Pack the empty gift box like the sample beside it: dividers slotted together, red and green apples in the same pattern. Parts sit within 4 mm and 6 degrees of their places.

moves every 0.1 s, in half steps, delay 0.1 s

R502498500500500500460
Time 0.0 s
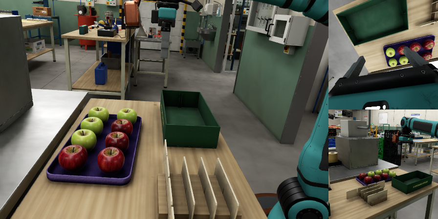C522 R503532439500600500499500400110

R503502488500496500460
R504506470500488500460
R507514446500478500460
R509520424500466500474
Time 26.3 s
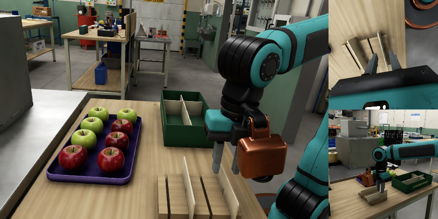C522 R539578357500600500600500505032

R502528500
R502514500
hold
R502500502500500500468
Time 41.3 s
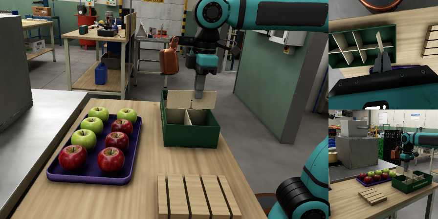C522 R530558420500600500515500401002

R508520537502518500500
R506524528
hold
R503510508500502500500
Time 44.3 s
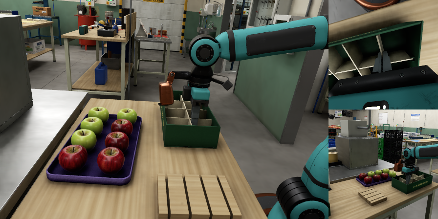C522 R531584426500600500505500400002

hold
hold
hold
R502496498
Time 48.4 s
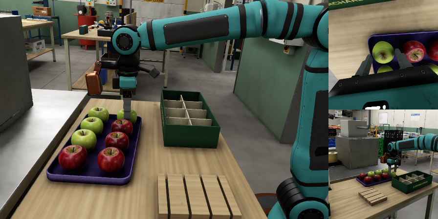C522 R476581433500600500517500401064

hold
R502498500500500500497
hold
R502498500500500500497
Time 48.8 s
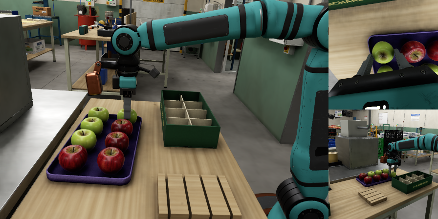C522 R476581433500600500517500401059

hold
R502494498
R502478498
R502454498
R502424500
R504404502500502502500
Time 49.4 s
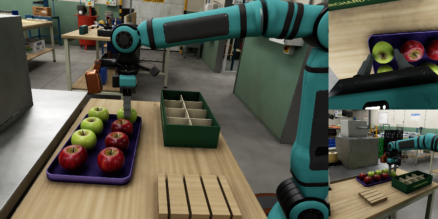C522 R476579433500600500517500401059

R515396511500510500500
R533400522500522500500
R557418542500532500500
R581442557500540500500
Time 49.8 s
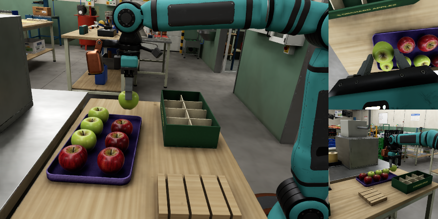C522 R478564434500600500512500401059

R596466568500544500500
R602482573500546500500
R604492573502546500500
R602496573502548500500
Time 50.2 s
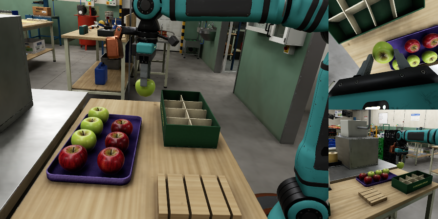C522 R492557444500600499489499401059

R602498573502548500500
R602498573500548500500
R603498575500548500500
R605498575500548500500
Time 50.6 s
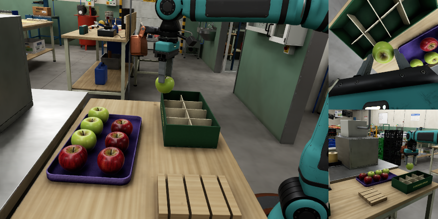C522 R508557456500600500463500407059

R600498570502544498500
R592500564502538498500
R579506555502530498500
R565512546502524500500
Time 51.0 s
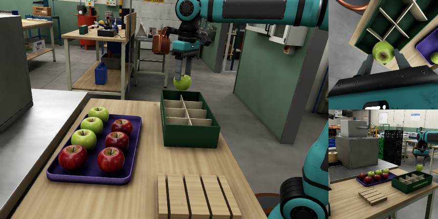C522 R524557467500600500441499419059

R550518533500516500500
R535520522
R519516513
R510508507
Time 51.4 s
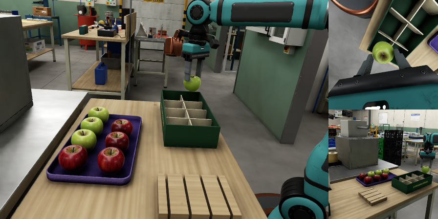C522 R533560473500600499433499426059

hold
hold
hold
R502512498502502500500
R504530498
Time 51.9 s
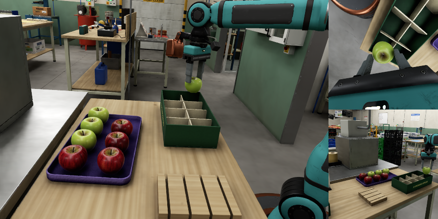C522 R534561474500600500432500426059

R504548498
R504556500
R502560500
R502560500
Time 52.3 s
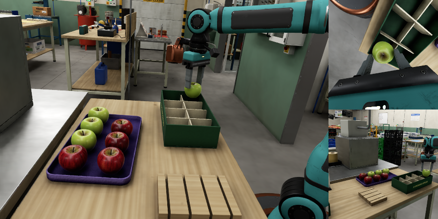C522 R534568474500600500432500427059

R502554498
R502546498500500500500
R502538498
R502530500
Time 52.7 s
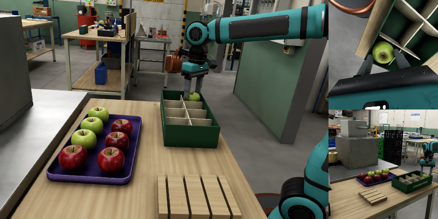C522 R534577474500600500432500427059

R502518500
hold
hold
hold
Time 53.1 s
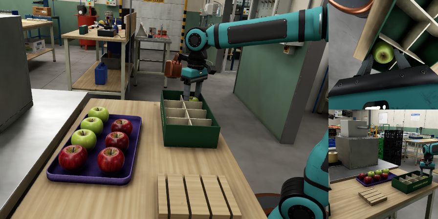C522 R534581474500600500432500427059

hold
R502498498500500500503
hold
R502488498
R502468498
R500436500
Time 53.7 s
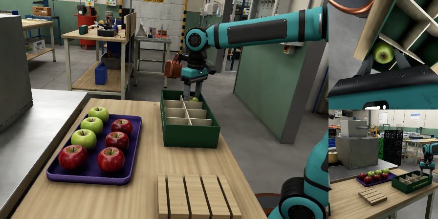C522 R534581474500600500432500427059

R500402498
R487394483500504500500
R463406456500512500500
R436436428500522500511
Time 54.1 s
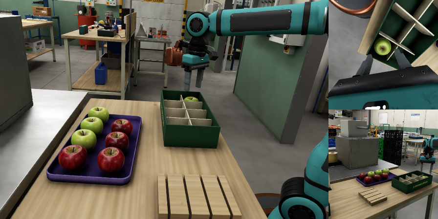C522 R533567473500600500431500428062

R418466407500528500500
R410488398500532500500
R407500394498534500500
R407504392498536500500
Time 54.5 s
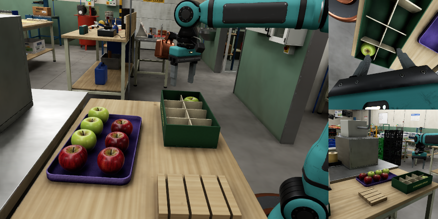C522 R520561459500600501421501439073

R407506392498536500500
R407506392500538502500
R407506392500538502500
R405506392500538502500
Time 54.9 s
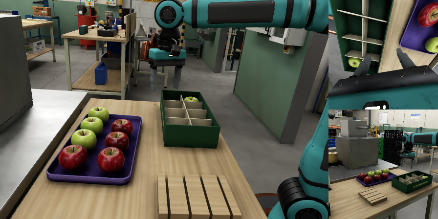C522 R504562443500600501410501456073

R405506392498536500500
R408508396498534500500
R412508402498532500500
R421512411498528502500
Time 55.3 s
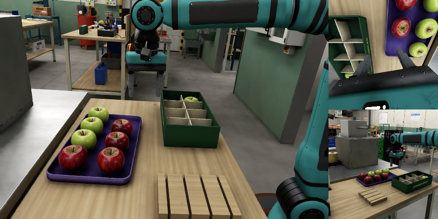C522 R489563426501600501403501475073

R433518424498522502500
R448524439500516502500
R465528458500512500500
R480524475
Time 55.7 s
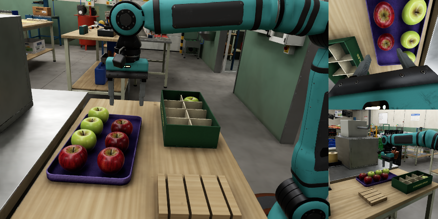C522 R478567414500600501401500487073

hold
hold
hold
hold
R502516500
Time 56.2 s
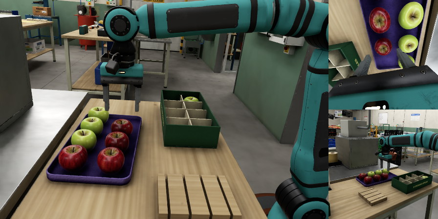C522 R476569412501600500401501489073

R502532500
R502548500
R502554500
R502550500500502502500
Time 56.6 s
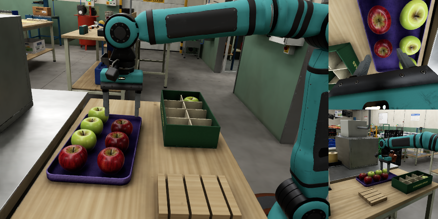C522 R476575412501600500401501489073

R502540500
R502524500
hold
hold
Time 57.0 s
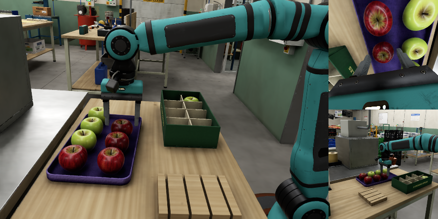C522 R476581412500600500400500490073

R502500500500500500497
hold
R502498500500500500497
hold
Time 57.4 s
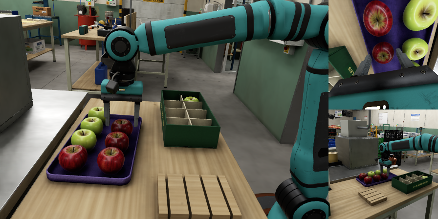C522 R476581412500600500400500490067

R502498500500500500497
hold
R502498500500500500497
hold
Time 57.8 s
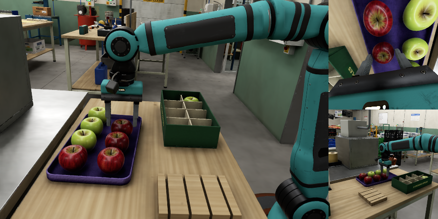C522 R476581412500600500400500490061

R502498500500500500497
hold
R502494500
R502474500
R502448500
R502418502
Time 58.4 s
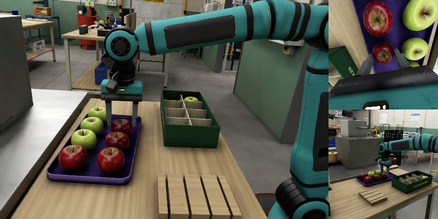C522 R476581412500600500400500490060

R504396506500502500500
R515392523500512500500
R529398544500522500500
R549424575500532500500
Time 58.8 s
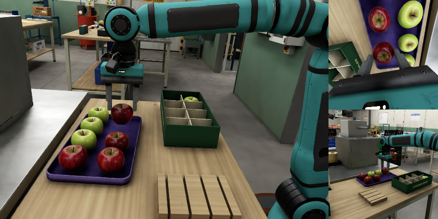C522 R476567413500600500400500492060

R566450600500540500500
R575476617500546500500
R580488625500548500500
R580494627500550500500
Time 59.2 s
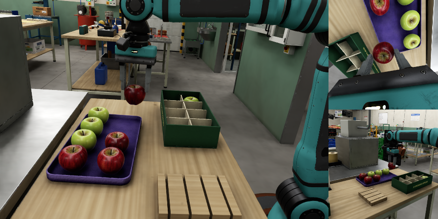C522 R485557426500600500401500512060

R582498629500550500500
R582498629500550500497
R582498627502550500500
R578500621502546500500
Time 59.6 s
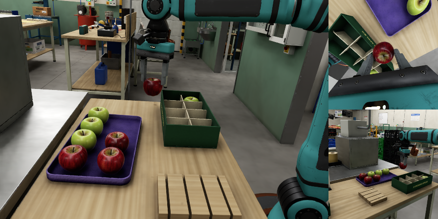C522 R498557447500600499408500539059

R571502611502540498500
R560506594502532498500
R549510577502526498500
R537518556502518500500
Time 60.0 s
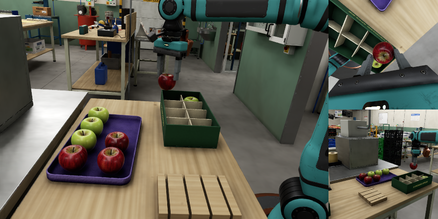C522 R509557465500600499419500559059

R528522540
R517518521
hold
R504502502
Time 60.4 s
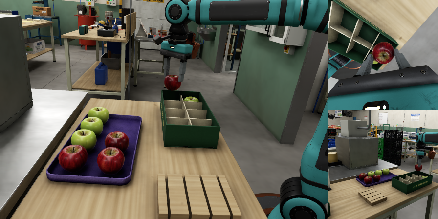C522 R514561473500600500424500565059

hold
hold
hold
R502512500
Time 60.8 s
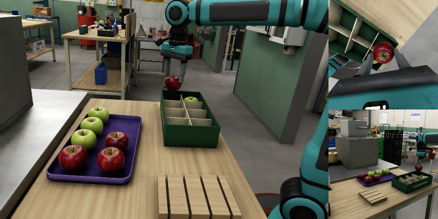C522 R514561473500600500424500565059

R500530500500502500500
R500548500
R500558498
R502560498
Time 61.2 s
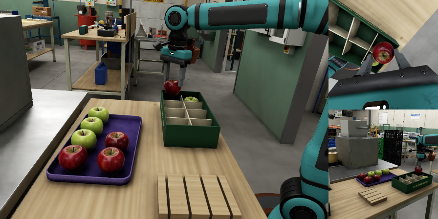C522 R514566473500600500425500566059

R502560498
R502554498
R502546498
R502536498
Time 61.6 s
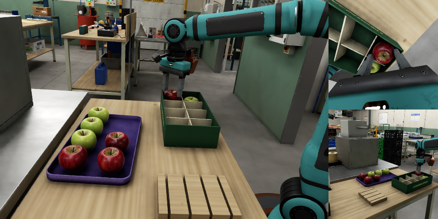C522 R514576473500600500425500566059

R504528498
R502518500
R502508500
hold
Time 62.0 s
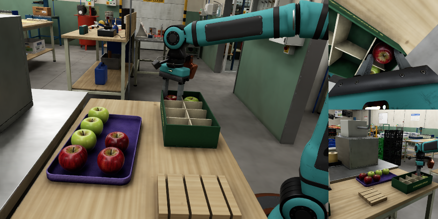C522 R514581473500600500425500566059

hold
R502498498500500500503
hold
R502494498
R502476498
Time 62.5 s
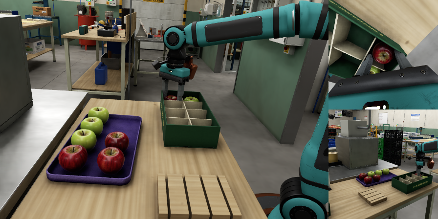C522 R514581473500600500425500566062

R502450498
R500414498
R497390490500498500500
R483398457500488500500
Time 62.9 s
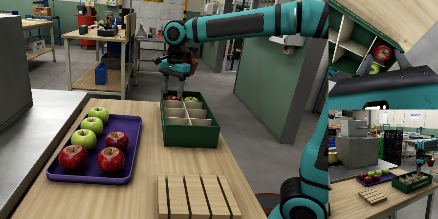C522 R514575473500600500425500566062

R465424418500478500511
R451458387500468500500
R442482370500462500500
R440496366498458500500
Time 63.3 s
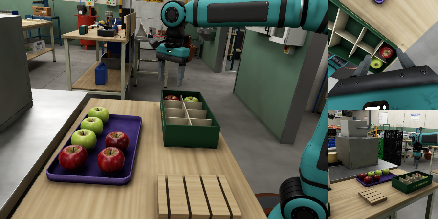C522 R510562464500600500419500559073

R440502364498456500500
R441504362498454500500
R441506362498454502500
R441506362498454502500
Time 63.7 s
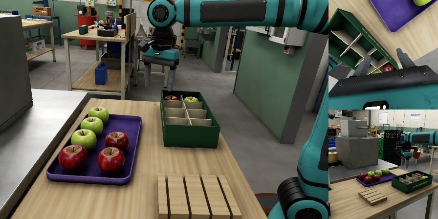C522 R500562443501600500407500538073

R441506362498454502500
R441506362498454500500
R438508364500456500500
R440508368500458500500
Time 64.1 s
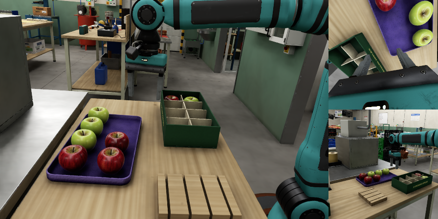C522 R490563421500600500401500513073

R444510376498462502500
R453514391498468502500
R460520407498474502500
R472526432498482500500
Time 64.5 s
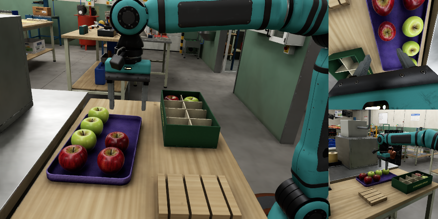C522 R480564401500600501400500491073

R481530455
R492522475
hold
hold
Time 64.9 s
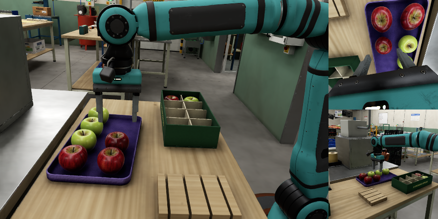C522 R476569392501600500401501484073

hold
hold
R502514502500496502500
R502530502500494502500
R502548502500494500500
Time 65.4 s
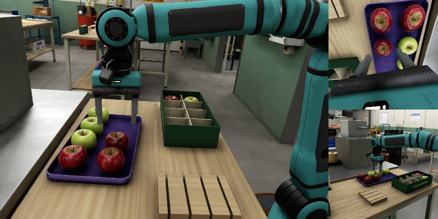C522 R476570391500600500401500483073

R502554500500494500500
R502550500
R502540500
R502522502
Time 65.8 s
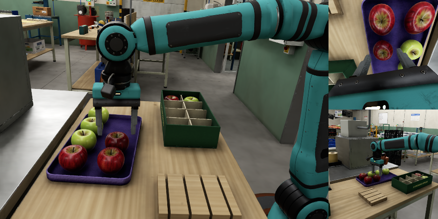C522 R476578391500600500402500480073

hold
hold
R502498500500500500497
hold
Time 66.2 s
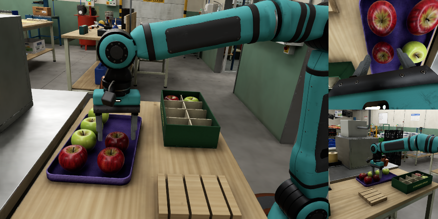C522 R476581391500600500402500479073

R502498500
R502498500500500500497
hold
R502498500500500500497
